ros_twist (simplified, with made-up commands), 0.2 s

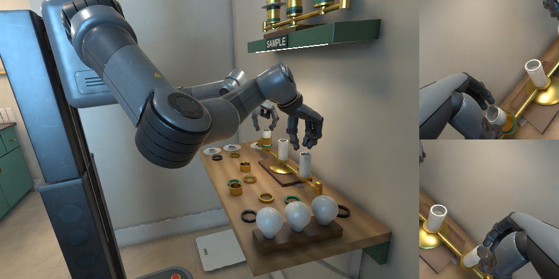R 563 -231 161, -1 0 -100, 100 5 -1, 21, tips 17 28 124, 25 66 125, 6 65 125, -13 40 67. L 598 37 141, 2 -1 -100, -93 37 -2, 38, tips 17 -18 124, 26 -73 125, 6 -72 125, -14 -43 56. Base. Camera 124 -769 421, 26 91 -33, 95 -31 -9

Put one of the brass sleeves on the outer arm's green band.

right_twist: {linear: {x: 0.000, y: 0.000, z: 0.000}, angular: {x: 0.00, y: 0.00, z: 0.00}}
right_gripper: {position: 0.020}
right_thumb: {thumb_x: 0.000, thumb_y: 0.000, thumb_z: 0.000}
right_index: {index_x: 0.000, index_y: 0.000, index_z: 0.000}
right_middle: {middle_x: 0.000, middle_y: 0.000, middle_z: 0.000}
right_ring: {ring_x: 0.000, ring_y: 0.000, ring_z: 0.000}
left_twist: {linear: {x: -0.152, y: 0.015, z: 0.110}, angular: {x: 0.00, y: 0.00, z: 0.00}}
left_gripper: {position: 0.046}
left_thumb: {thumb_x: 0.000, thumb_y: 0.018, thumb_z: 0.000}
left_index: {index_x: 0.005, index_y: -0.030, index_z: 0.000}
left_middle: {middle_x: 0.000, middle_y: -0.024, middle_z: 0.000}
left_ring: {ring_x: -0.001, ring_y: 0.005, ring_z: 0.015}
cmd_vel: {linear: {x: 0.000, y: 0.000}, angular: {z: 0.00}}
